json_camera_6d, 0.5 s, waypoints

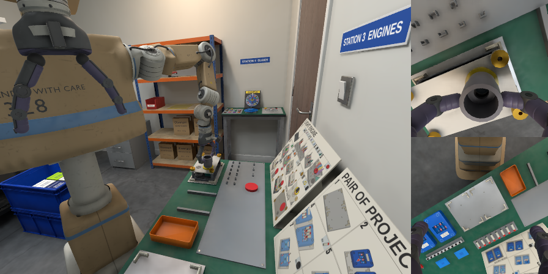R -223 -39 325, 6 94 34, 75 -27 60, 126, tips 0 -74 146, 0 74 147. L 12 112 898, 9 93 37, -60 34 -72, 41, tips 0 31 130, 0 -27 131. Base. Camera 1287, -7 -94 -34
{"right": {"position": [-0.223, -0.039, 0.325], "rotation": [-0.656, -0.220, 0.722, 0.752, -0.270, 0.601], "gripper": 0.126, "thumb": [0.000, -0.074, 0.146], "index": [0.000, 0.074, 0.147]}, "left": {"position": [0.012, 0.112, 0.898], "rotation": [0.796, 0.155, -0.585, -0.599, 0.342, -0.724], "gripper": 0.041, "thumb": [0.000, 0.031, 0.130], "index": [0.000, -0.027, 0.131]}, "base": [0.000, 0.000, 0.000]}

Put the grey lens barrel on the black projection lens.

{"right": {"position": [-0.223, -0.040, 0.325], "rotation": [-0.656, -0.218, 0.723, 0.752, -0.270, 0.601], "gripper": 0.126, "thumb": [0.000, -0.074, 0.146], "index": [0.000, 0.074, 0.147]}, "left": {"position": [0.011, 0.112, 0.898], "rotation": [0.742, 0.182, -0.645, -0.664, 0.326, -0.672], "gripper": 0.027, "thumb": [0.000, 0.027, 0.128], "index": [0.000, -0.022, 0.129]}, "base": [0.000, 0.000, 0.000]}
